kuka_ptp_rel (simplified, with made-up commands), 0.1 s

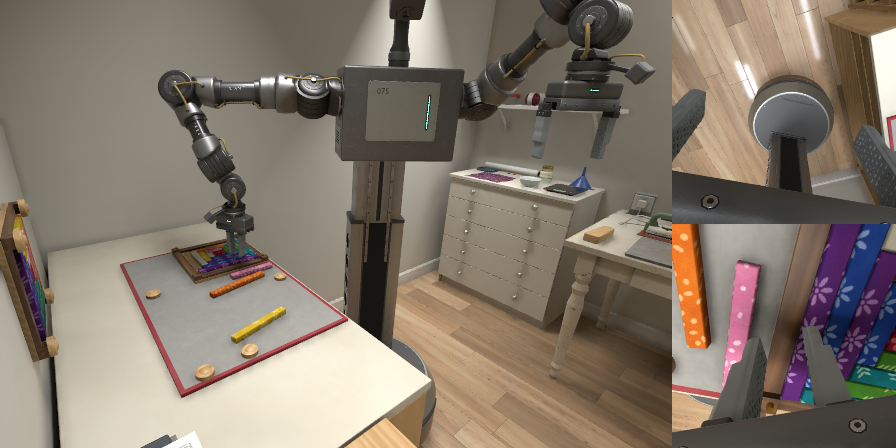R joints 47 96 -112 128 -30 -31 -44, 139 -503 81, 0 -1 -100, -53 -85 0, 29. L joints 129 12 -127 79 -72 42 151, 589 183 469, 0 0 -100, 0 -100 0, 110. Torso joints 862. Base. Camera 1197 -325 562, -93 12 -35, 12 99 3

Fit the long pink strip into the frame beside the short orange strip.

R: PTP_REL {A1 -0.19, A2 -1.53, A3 0.39, A4 0.60, A5 -0.50, A6 -1.09, A7 7.64}
